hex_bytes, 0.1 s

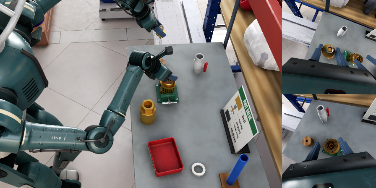R 116 940 831, 54 75 39, 59 0 -81, 61. L 89 874 1005, 60 79 12, 18 1 -98, 43. Camera 1071, 1 79 61, 100 -1 0

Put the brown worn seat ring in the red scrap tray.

7DF80483180080080071D800800800800800800AA8
